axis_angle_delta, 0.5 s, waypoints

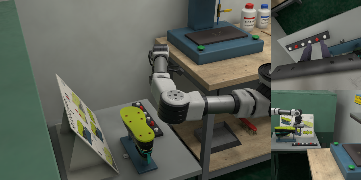R 697 -47 931, 0 -1 -100, -70 71 -1, 28. Base. Camera 125 1052 1717, 46 -72 -51, -85 -52 -3

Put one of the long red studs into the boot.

position: 2.1 2.6 -6.7; rotation: 0.05 -0.01 1.00 6.8
base: 0.0 0.0 0.0
